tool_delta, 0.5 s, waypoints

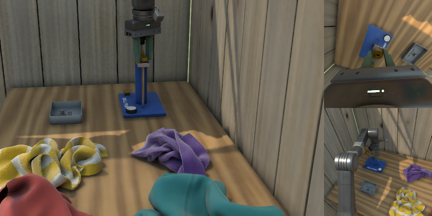R -55 385 1422, 0 100 0, -77 0 -64, 34. Base. Camera 575, 1 37 93, 100 -2 0

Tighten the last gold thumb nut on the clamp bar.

R500500500500500464489 B500500500
